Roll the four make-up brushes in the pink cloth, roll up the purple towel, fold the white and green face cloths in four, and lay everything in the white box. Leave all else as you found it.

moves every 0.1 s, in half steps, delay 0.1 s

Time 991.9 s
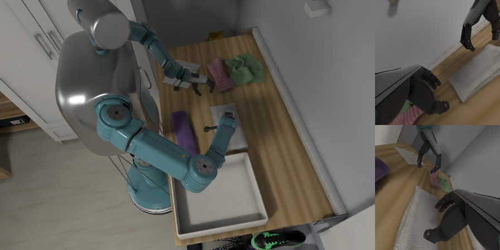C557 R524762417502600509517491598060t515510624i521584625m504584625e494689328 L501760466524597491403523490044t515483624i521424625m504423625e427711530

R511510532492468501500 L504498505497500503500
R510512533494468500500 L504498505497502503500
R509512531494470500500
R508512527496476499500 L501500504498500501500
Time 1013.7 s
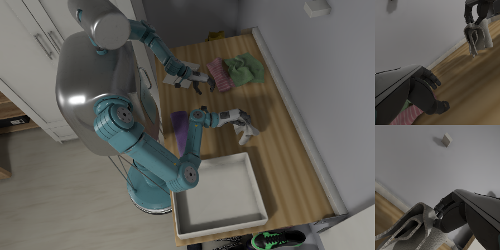C557 R542746407567574502574433502005t509538623i522557624m504560625e476716334 L501760467522597488403521490044t515483624i521424625m504423625e427710532

hold
hold
hold
hold
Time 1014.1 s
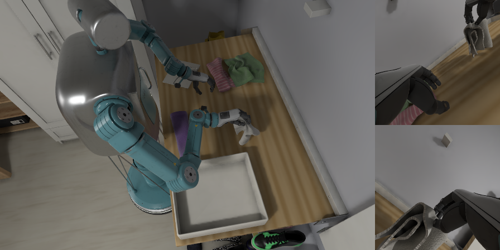C557 R542746407567574502574433502005t509538623i522557624m504560625e476716334 L501760467522597488403521490044t515483624i521424625m504423625e427710532

hold
hold
hold
hold
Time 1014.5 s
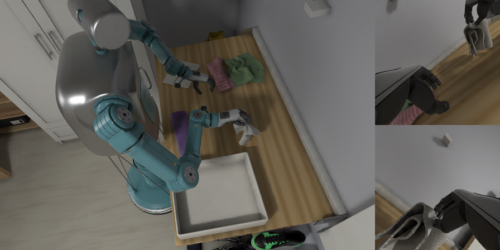C557 R542746407567574502574433502005t509538623i522557624m504560625e476716334 L501760467522597488403521490044t515483624i521424625m504423625e427710532

hold
hold
hold
hold
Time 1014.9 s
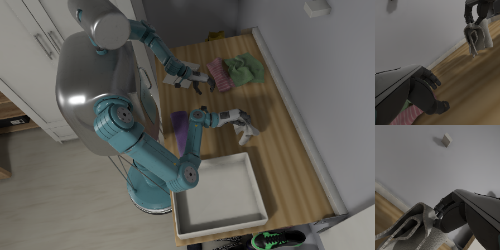C557 R542746407567574502574433502005t509538623i522557624m504560625e476716334 L501760467522597488403521490044t515483624i521424625m504423625e427710532

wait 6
R501498497501496502500
R502496495500488506500
R504494492498482511500e511470464
R503494490497476516500
R503494490497474516500
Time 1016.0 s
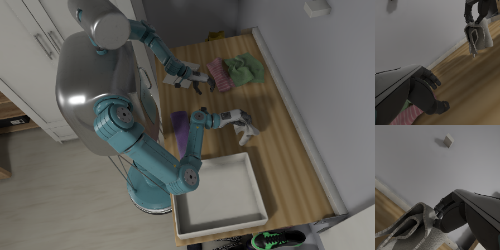C557 R543745406562578508577438510006t509538623i522557624m504560625e478711327 L501759467522597488403521490044t515483624i521424625m504423625e427709532

R503494490497474516500t507517494
R504492492497474516500
R504492492495472517500
R504494492495472515500
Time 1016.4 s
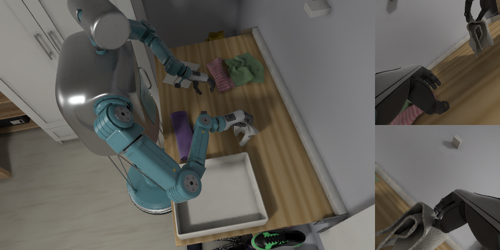C557 R543744405550585516581447527006t510538623i522557624m504560625e480702319 L501760467522597488403521490044t515483624i521424625m504423625e427709532

R506496492495472515500
R506496492494472513500
R504494492492474513500
R502496493492474513500
